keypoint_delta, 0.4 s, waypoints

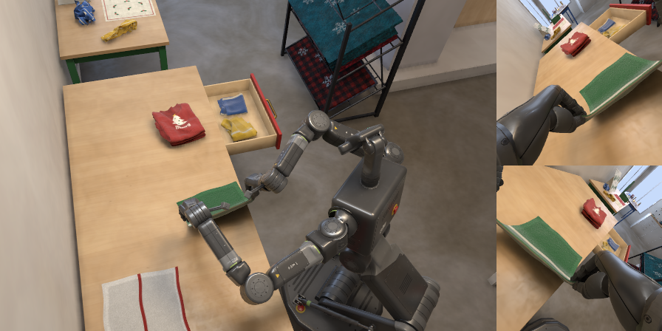R 101 1459 999, 3 100 -4, -57 5 82, 0, tips 15 42 124, 25 49 125, 4 50 126, -13 47 121, -28 49 109. L -113 1460 889, 0 100 1, 36 1 -93, 0, tips 14 -43 124, 21 -51 126, 4 -51 126, -13 -47 122, -27 -48 109. Base. Camera 2383, 5 78 62, 100 -6 0

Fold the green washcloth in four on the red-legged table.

R501503498501500501501500501t502523490i495488495m501493497r500500500l500501500 L500503500501500497501500497t504477490i498514495m500508496r500499500l500499500
